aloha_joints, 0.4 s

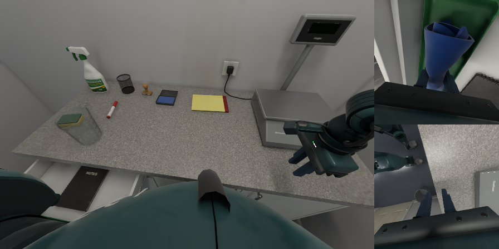R joints 88 75 -88 136 -90 90 -28, 312 -271 310, 1 0 -100, 100 -2 1, 26. L joints 30 93 -101 79 122 -48 -124, 65 585 51, -36 -23 -91, 93 -1 -36, 31. Torso joints 503. Base. Head 8 48. Camera 107 11 669, 66 9 -74, 14 -99 0
[0.521, 1.618, -1.770, 1.373, 2.133, -0.833, -2.159, 0.28, 1.542, 1.317, -1.537, 2.380, -1.576, 1.572, -0.490, 0.23, 0.503, 0.000, 0.000, 0.000, 0.139, 0.838]

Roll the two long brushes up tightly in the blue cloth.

[0.509, 1.560, -1.781, 1.313, 2.162, -0.819, -2.178, 0.25, 1.542, 1.317, -1.537, 2.380, -1.577, 1.572, -0.490, 0.23, 0.503, 0.000, 0.000, 0.000, 0.141, 0.838]
